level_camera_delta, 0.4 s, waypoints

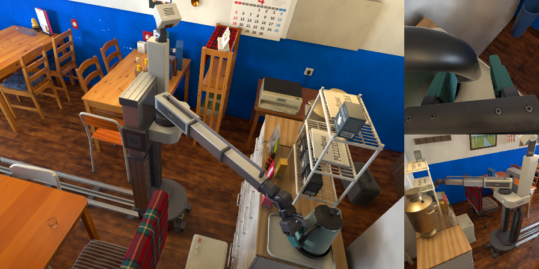R 511 1019 489, 43 60 -67, -82 -5 -57, 50. Base. Camera 2169, 6 67 74, 100 -9 0

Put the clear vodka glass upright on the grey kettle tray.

R447500569500500500500 B500500500
